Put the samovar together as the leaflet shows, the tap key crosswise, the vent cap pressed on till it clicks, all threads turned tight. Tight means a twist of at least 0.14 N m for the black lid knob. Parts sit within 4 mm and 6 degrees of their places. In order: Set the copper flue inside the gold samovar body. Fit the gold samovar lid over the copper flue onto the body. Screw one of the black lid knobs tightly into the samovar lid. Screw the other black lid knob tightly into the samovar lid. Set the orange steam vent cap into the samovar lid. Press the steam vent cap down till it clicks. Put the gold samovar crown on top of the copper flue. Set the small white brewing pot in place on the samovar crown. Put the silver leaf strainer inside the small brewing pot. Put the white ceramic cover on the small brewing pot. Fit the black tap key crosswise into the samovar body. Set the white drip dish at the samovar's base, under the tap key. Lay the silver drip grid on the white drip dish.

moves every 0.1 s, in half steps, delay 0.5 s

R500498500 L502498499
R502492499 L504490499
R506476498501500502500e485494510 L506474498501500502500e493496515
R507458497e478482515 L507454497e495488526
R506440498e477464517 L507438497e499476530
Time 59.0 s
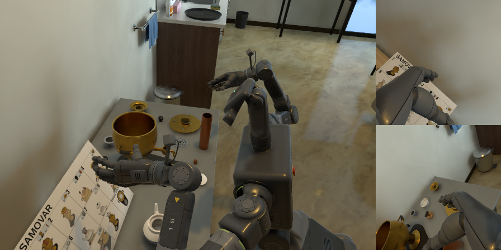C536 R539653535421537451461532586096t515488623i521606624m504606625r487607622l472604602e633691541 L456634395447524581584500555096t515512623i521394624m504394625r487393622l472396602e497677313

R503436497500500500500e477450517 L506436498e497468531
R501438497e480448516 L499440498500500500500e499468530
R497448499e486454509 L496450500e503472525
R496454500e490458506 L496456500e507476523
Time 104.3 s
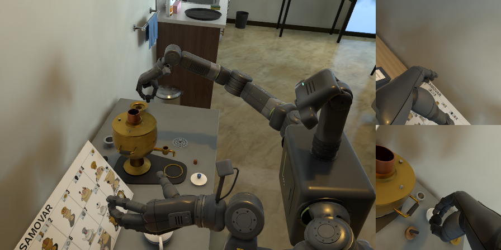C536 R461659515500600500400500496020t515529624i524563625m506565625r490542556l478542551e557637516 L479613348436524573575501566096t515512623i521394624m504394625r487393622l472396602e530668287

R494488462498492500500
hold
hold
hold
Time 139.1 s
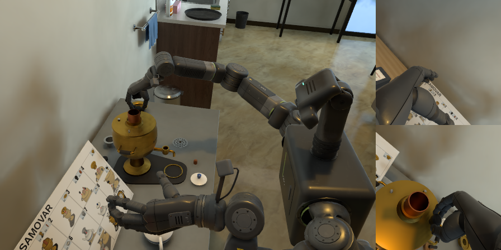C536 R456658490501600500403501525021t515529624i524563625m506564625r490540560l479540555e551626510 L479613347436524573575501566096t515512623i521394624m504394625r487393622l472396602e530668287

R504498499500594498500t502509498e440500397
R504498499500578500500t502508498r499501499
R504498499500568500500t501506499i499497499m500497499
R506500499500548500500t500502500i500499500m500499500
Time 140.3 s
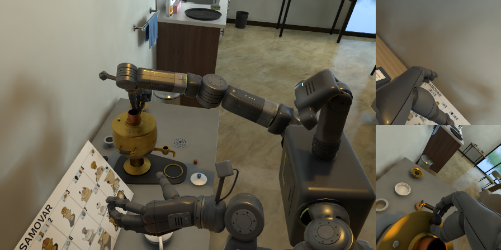C536 R455658490500600500520500598025t514527624i524566626m506567626r490542557l478541551e529622478 L479613347436524573575501566096t515512623i521394624m504394625r487393622l472396602e530668287

R504496501500374500500r500500504l500500503e570518587
R504496501500374500500l500500503
R502496500498376500500t500504500i500496500m500496500r500500503l500499503
R500498500498380500500t500505500i500494500m500494500l501499503
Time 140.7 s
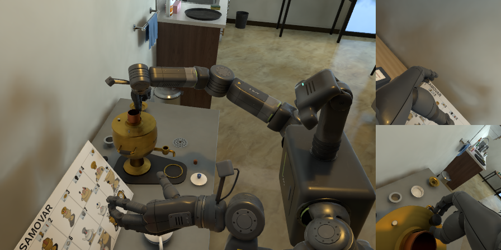C536 R455658490500600500469500595034t514522624i524571626m506572626r490540559l478541553e539622495 L479613347436524573575501566096t515512623i521394624m504394625r487393622l472396602e530668287

R500498502498388502500i500494500e510526516
R500498502498420502500t500504500m500496500
R500496502498458502500t500501500m500498499
Rt500508498i499495499m500495498r500500498l500500498
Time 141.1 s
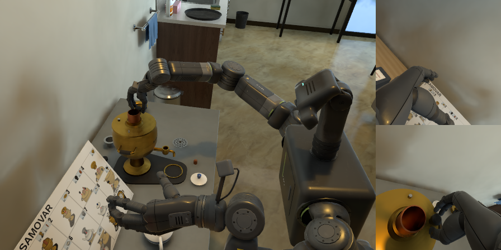C536 R456658490501600500410501543035t515522624i524571626m506571626r490540564l478540557e551626509 L479613347436524573575501566096t515512623i521394624m504394625r487393622l472396602e530668287

Rt501516495i499492497m500492496r500500497
R502498498500532500500t501520494i498490497m500491497l501500497
R502498498500570500500t501518494i499492497m500492497r500500497l501501497
R503496497500604500500t502520494i498490497m500490497r500500497
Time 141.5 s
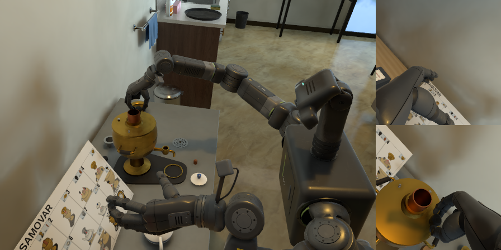C536 R456658491500600500402500480024t515526624i524565626m506565626r490540566l479539560e552630512 L479613348436524573575501566096t515512623i521394624m504394625r487393622l472396602e530668287

R502498500500618500500t503519494l501500498e475466471
R502498500500626500500r500500497l500500498
R500498500502628500500t503517495i499492498m500491497l500500498
R500498500502630500500t503515496i499493498m500493497r500501497l500500498e427478412
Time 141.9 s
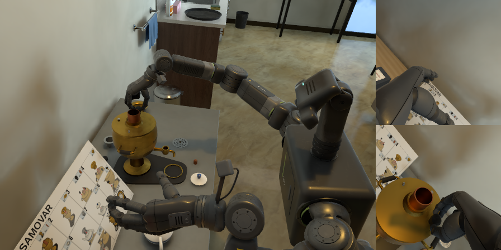C536 R456658491501600500401501489021t514528624i524564625m506564625r490540564l479539557e553629512 L479613348436524573575501566096t515512623i521394624m504394625r487393622l472396602e530668287

R502498500502630500500t503513497i499494499m500494498r500501497l500501498
R502498498500618500500t503510498i499495499m499495498
R503498497500596500500t502509498i499496499m499496498r500501498
R504498499500580498500t502507499i499497499m500496499r500501499l500501499
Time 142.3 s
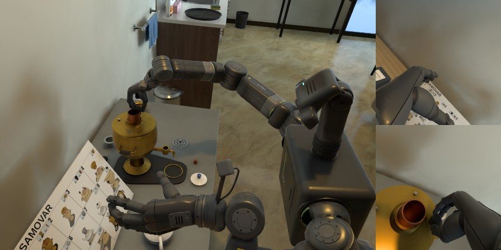C536 R456658491500600499420501560020t514528624i524563625m506564625r490540560l479540554e546623504 L479613347435524573575501566096t515512623i521394624m504394625r487393622l472396602e530668287

R504498499500570498500t502504499i499498499m500498499
R504498499500550498500t501502500i500499500m500499500
Rt500500499i501500500m499500500r500499500l500499501
R504498499500488500500t500499500i500501500m500501500
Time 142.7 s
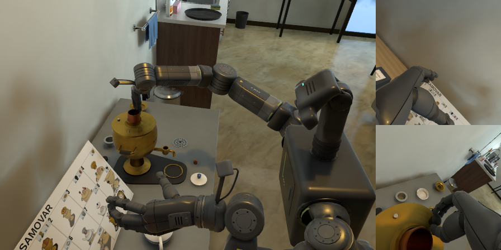C536 R455658491499600500487500599021t515528624i524564626m506564625r490541557l478541552e533622486 L479613347436524573575501566096t515512623i521394624m504394625r487393622l472396602e530668287

R504500499500458500500t500498500i500501500e527488568
R504498501500438500500t500497500i499502499m500502499
R504498501500430500500t499494500i500504499m500504499r500500501
R504500499498412500500t499494500i500505500m500505500r500500504l501499502
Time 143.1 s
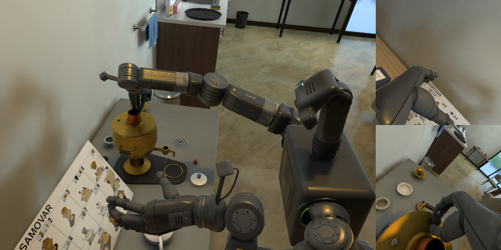C536 R455658491500600500527500596023t515527624i524565626m506566626r490542557l478541551e527623471 L479613347436524573575501566096t515512623i521394624m504394625r487393622l472396602e530668287

R502498500498390500500t500496500r500499504l501499505e568500604
R502498502498376500500m501501500r500500506
R504496501498374500500t501501500
R504498501498372500500r500501503l500500503
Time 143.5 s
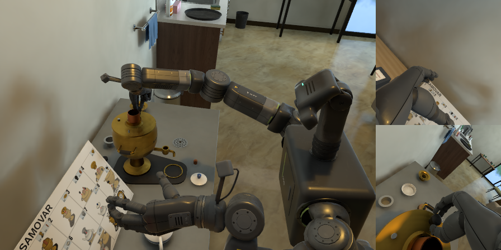C536 R456658490500600500500500600027t515526624i524567625m506567625r490541557l478540552e533621485 L479613347436524573575501566096t515512623i521394624m504394625r487393622l472396602e530668287

R502498500500372500500r500500502l500500502e549532555
R500498502500378502500r500500502
R500496502498386502500l500500501
R500496502497418503500
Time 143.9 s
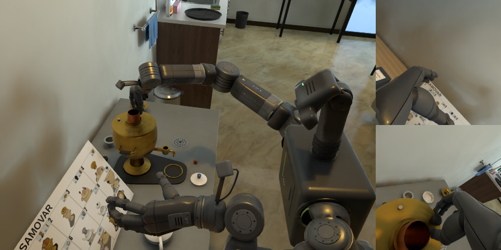C536 R456658490501600500435501576035t515521624i524571626m506571625r490540562l479539557e546623504 L479613347436524573575501566096t515512623i521394624m504394625r487393622l472396602e530668287

R500498500498458502500
hold
R502498498500498500500
hold
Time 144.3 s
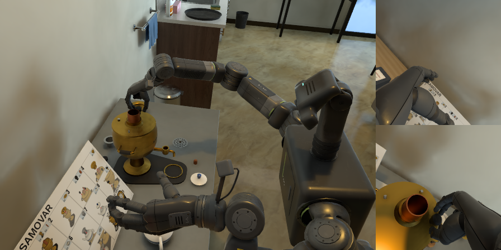C536 R456658490501600501400501505034t515522624i524571626m507571625r490540565l478539559e553629512 L479613347436524573575501566096t515512623i521394624m504394625r487393622l472396602e530668287

hold
Rt500503500i500495500m500497500
Rt500504500i500494500m500495500
hold
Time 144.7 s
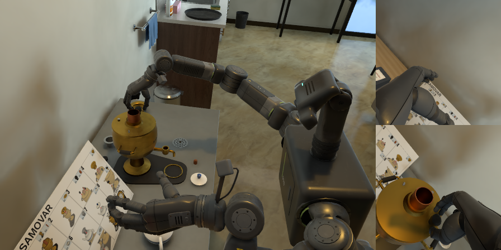C536 R456658490500600500403500477034t515522624i524571626m507571625r490541566l478539559e552630512 L479613347436524573575501566096t515512623i521394624m504394625r487393622l472396602e530668287

Rt500503500i499494499m500495500
Rt500503500i500494500m500495500
Rt500498500m500495500
Rt500502500i500499500m500499500
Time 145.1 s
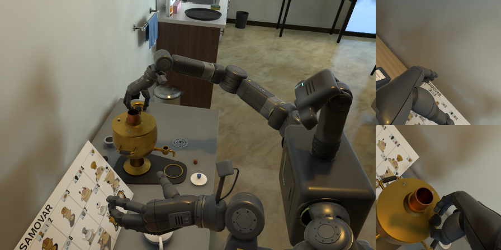C536 R456658490500600500403500477031t515523624i524569626m507570625r490541566l478539559e552630512 L479613347436524573575501566096t515512623i521394624m504394625r487393622l472396602e530668287

Rt500507499i499499499m500499499r500500497l501500498
R504498499500512500500
R502498500500548500500t501509498i499497499m500497499l501500497e506478501
R502498500500586500500r500500497
